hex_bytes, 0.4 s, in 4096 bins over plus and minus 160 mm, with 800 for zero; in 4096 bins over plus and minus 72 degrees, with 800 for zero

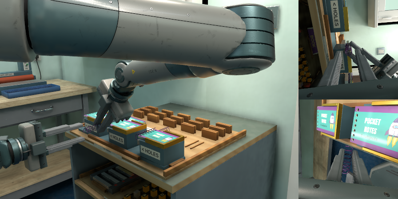R -173 278 831, -47 73 50, 49 69 -53, 20. L -230 283 784, 73 0 69, -5 -100 5, 34. Base. Camera 360, -1 23 97, 100 3 0

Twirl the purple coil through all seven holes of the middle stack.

7FA7FD7FF800800800DBF7FA7FF94A800800800BB8800800800
